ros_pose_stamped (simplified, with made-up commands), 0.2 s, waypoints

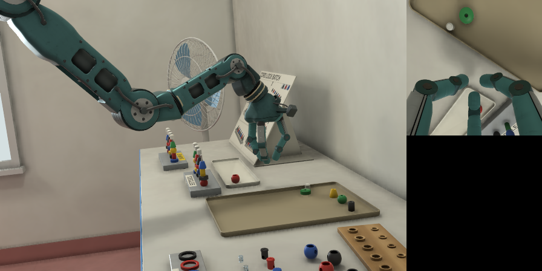R 626 113 871, 3 0 -100, -100 7 -3, 20, tips 0 -18 153, 16 9 152, -16 9 152. Base. Camera 182 -1030 1163, 23 96 -18, 96 -25 -9
pose: {position: {x: 0.6256, y: 0.1133, z: 0.8707}, orientation: {x: -0.682, y: 0.731, z: -0.012, w: 0.012}}
gripper: {position: 0.0203}
thumb: {thumb_x: 0.0000, thumb_y: -0.0184, thumb_z: 0.1526}
index: {index_x: 0.0156, index_y: 0.0090, index_z: 0.1524}
middle: {middle_x: -0.0163, middle_y: 0.0094, middle_z: 0.1521}
base: {forward: 0.0000, left: 0.0000, turn_left: 0.000}

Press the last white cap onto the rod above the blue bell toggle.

pose: {position: {x: 0.6661, y: 0.0856, z: 0.8516}, orientation: {x: -0.685, y: 0.728, z: -0.020, w: 0.018}}
thumb: {thumb_x: 0.0000, thumb_y: -0.0185, thumb_z: 0.1526}
index: {index_x: 0.0157, index_y: 0.0087, index_z: 0.1524}
middle: {middle_x: -0.0154, middle_y: 0.0093, middle_z: 0.1524}
base: {forward: -0.0001, left: 0.0000, turn_left: 0.000}
